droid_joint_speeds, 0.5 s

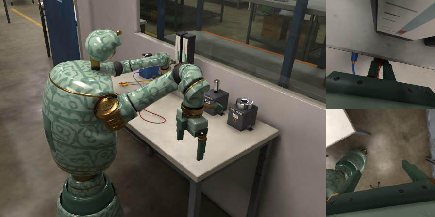R joints 129 9 64 102 13 128 13, 237 -568 294, 0 0 -100, 0 -100 0, 110. L joints 78 39 -55 81 93 -113 80, 649 299 57, 30 6 -95, 19 -98 0, 13. Torso joints 249. Base. Camera -218 -1232 875, 41 77 -49, 89 -46 2

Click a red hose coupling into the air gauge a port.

[-0.01, 0.00, 0.00, 0.00, 0.00, 0.00, 0.00, 0.00, 0.01, -0.02, 0.00, -0.06, 0.00, 0.01, -0.04, 0.72, 0.000, -0.001, 0.000, 0.002]
